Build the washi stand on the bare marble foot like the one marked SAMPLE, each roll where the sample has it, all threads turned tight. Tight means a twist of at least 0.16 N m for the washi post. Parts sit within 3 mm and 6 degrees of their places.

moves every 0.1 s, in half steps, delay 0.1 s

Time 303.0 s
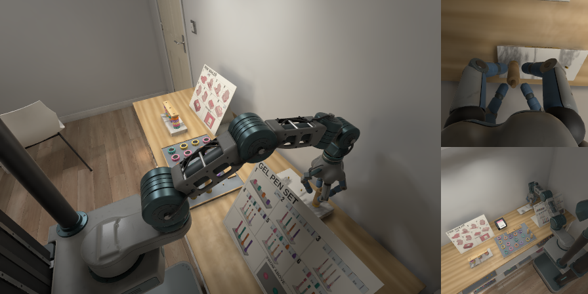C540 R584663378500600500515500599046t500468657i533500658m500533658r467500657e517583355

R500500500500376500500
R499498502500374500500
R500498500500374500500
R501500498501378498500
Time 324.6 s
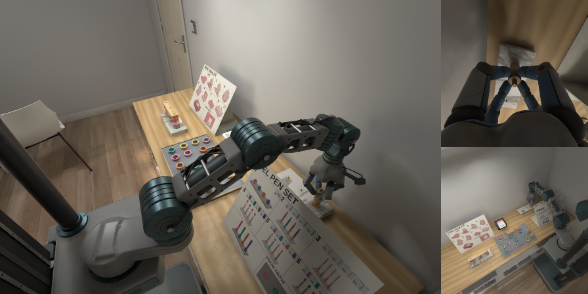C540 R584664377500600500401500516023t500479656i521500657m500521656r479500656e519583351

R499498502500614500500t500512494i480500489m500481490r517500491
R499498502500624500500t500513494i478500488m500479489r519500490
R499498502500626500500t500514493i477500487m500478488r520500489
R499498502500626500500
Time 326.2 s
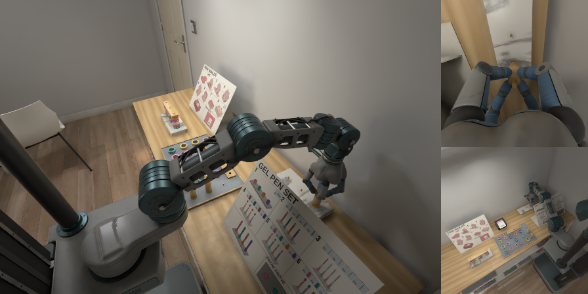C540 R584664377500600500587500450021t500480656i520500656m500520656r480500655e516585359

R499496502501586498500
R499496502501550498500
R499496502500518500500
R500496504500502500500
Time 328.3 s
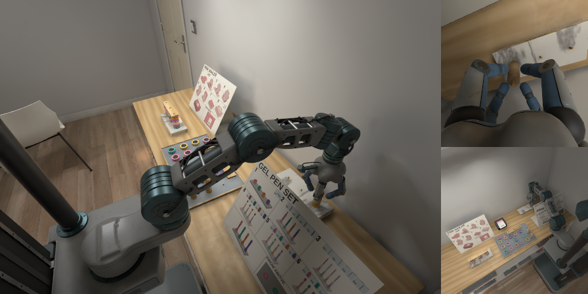C540 R584663378500600500557500582036t500473658i527500658m500528658r472500658e517583356

R500500500500514500500t500506497i491500496m500491496r509500496
R500500500500540500500t500512492i482500489m500482489r519500489
R500500500500572500500t500513492i480500488m500480488r521500488
R500498500500600500500t500514493r521500488
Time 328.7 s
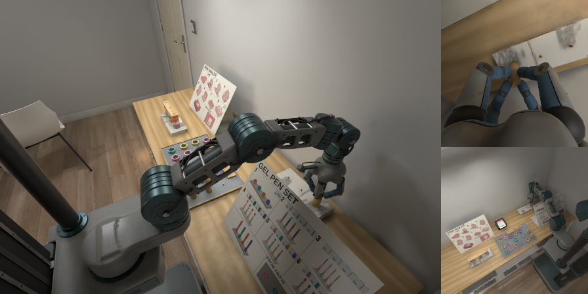C540 R584664377500600500566500575022t500479657i520500657m500520657r478500657e517583356

R500496500500616500500t500515492i478500487m500479487r523500486
R500496500500624500500t500517491i476500485m500476485r526500484
R500496500500626500500i474500484m500475484r527500483
R498496499500626500500t500515492i478500487m500478487r524500486
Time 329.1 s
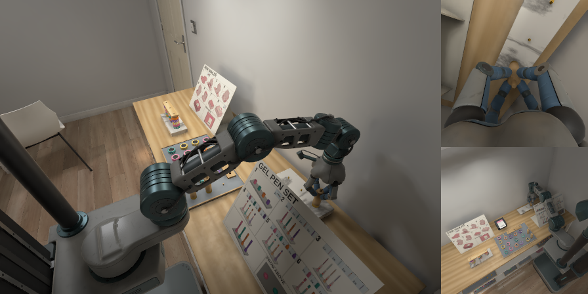C540 R584664378500600500600500507021t500480656i519500656m500520656r479500656e516584358

R497496501500624500500t500516492i476500486m500476486r526500485
R497496501502612501500t500518491i475500485m500475485r528500483
R497498501502594501500t500517491
R497498501500558500500i476500485r530500482
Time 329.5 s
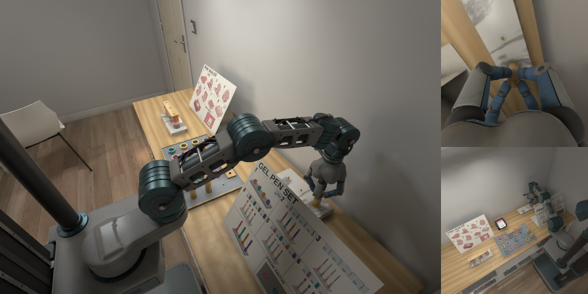C540 R584664378500600500572500430021t500480656i518500656m500520656r478500657e516586359

hold
R497498501500506500500
hold
hold
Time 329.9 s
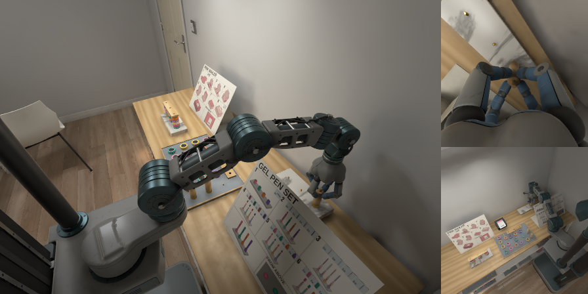C540 R584664378500600500553500415021t500480656i518500656m500520656r478500656e515586360

Rt500508496i488500493m500486493r516500492
R497498501500502500500t500499500i499500500m500499500r499500500
R497492501t500498500i502500500m500502500r498500500
R499482502500500500500t500496500i504500500m500504500r496500500
R497458501t500490501i512500500m500509500r491500500
R494436506t500490501i513500500m500511499r490500500
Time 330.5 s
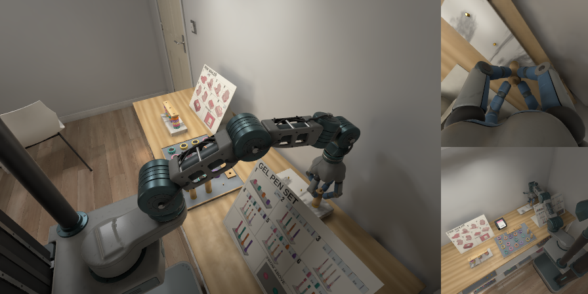C540 R584662378500600500552500415027t500478656i521500656m500524657r475500657e515585360

R482426520500496500500t500492501i510500501m500508500r493500500
R465432537500492500500e467468525
R445454556500486500500t500498501m500501501e455462539
R432476567500484500500r500500501e445456540
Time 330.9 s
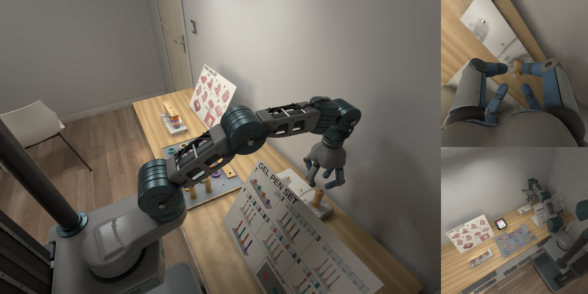C540 R580648382500600500555500416046t500468657i533500657m500533657r467500657e511579361

R424492569499482502500
R417498565499482502500t500499500i501500500r499500500
R410500564500482500500
R406500559500482500500
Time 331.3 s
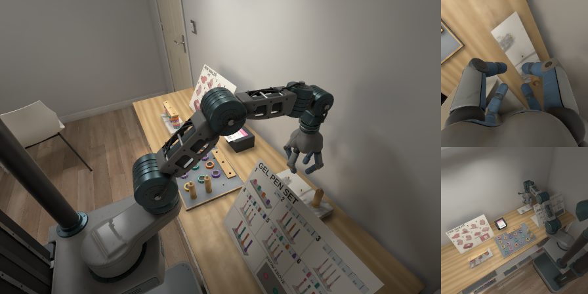C540 R565645395500600500565500424048t500467658i533500657m500534657r466500658e498570369

R404498551500480500500
R402498543499480502500
R398498534499482502500
R395500527499482502500i501500500m500501500
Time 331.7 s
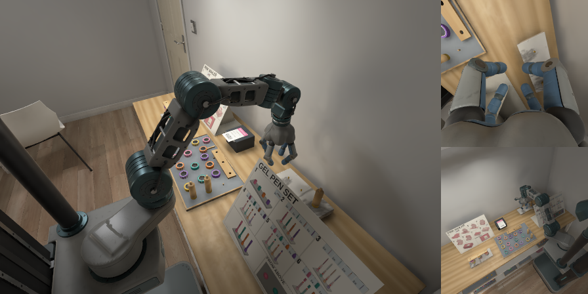C540 R545645406500600500575500433049t500466658i534500657m500534657r466500657e483561374

R392500519500482500500
R392500512500482500500
R392498503499482502500
R392500496499482502500
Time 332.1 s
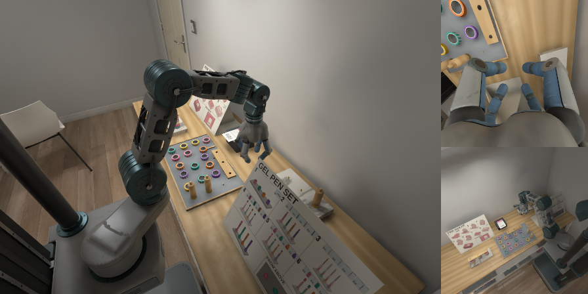C540 R523645411501600500583499444049t500466658i535500657m500534657r466500657e466554374

R394502488499482502500
R394506481499482502500
R395518474499482502500
R400534470499482502500
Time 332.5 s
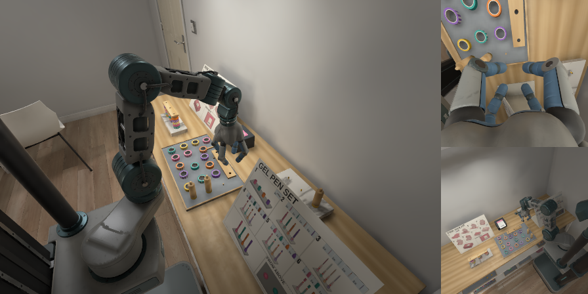C540 R501646409501600500589499455049t500466658i535500657m500534657r466500657e449548370

R416544470499484502500
R432548475499486502500
R457536482e478500501
R478520490500496500500
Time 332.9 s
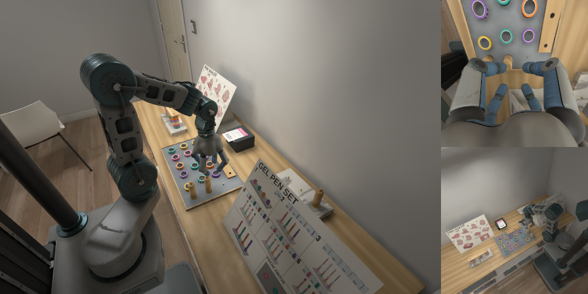C540 R483654403500600500594500466049t500466658i535500657m500534657r466500657e438547365

R492508498
hold
R500500500
hold
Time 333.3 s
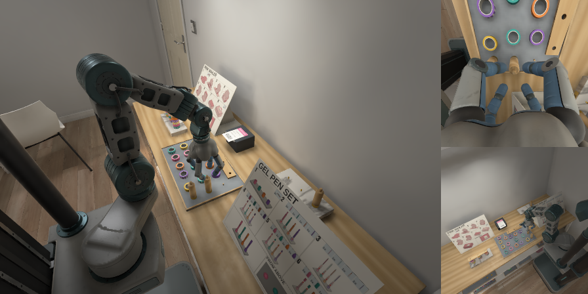C540 R480657402500600500595500468049t500466658i535500657m500534657r466500657e436547366

hold
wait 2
R501502498
hold
R499508497
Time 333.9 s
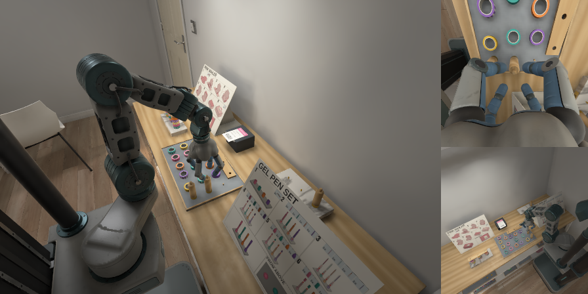C540 R480657402500600500595500468049t500466658i535500657m500534657r466500657e436547366

R498514496t500501500m500499500
R499528497t500504499i495500499m500494499r505500499
R500544500t500502500i497500500m500497500r503500500
R500560500t500505498i492500498m500492497r508500498
